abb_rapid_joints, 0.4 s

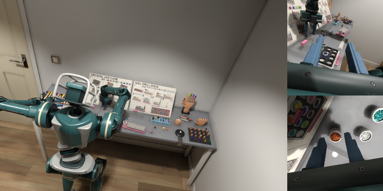R joints 101 10 -125 70 -66 64 -84, 538 -66 45, -1 0 -100, -71 -71 0, 35. L joints 33 98 -67 119 14 56 50, 329 242 187, 26 -97 0, -97 -26 1, 44. Torso joints 335. Base. Camera -843 -384 1369, 78 -2 -63, 10 -98 16
T_ROB_R: MoveAbsJ [101.0,10.2,-124.8,70.4,-66.5,64.2,-83.8], vmax, fine, tool0;
T_ROB_R: g_MoveTo 35.4;
T_ROB_L: MoveAbsJ [32.7,97.5,-67.4,119.3,13.8,56.3,49.5], vmax, fine, tool0;
T_ROB_L: g_MoveTo 43.6;
Set_torso [334.9];
Set_base [0.0,0.0,0.0];

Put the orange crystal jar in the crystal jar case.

T_ROB_R: MoveAbsJ [99.4,9.8,-125.4,70.1,-67.4,62.8,-83.3], vmax, fine, tool0;
Set_base [0.0,-0.1,0.0];
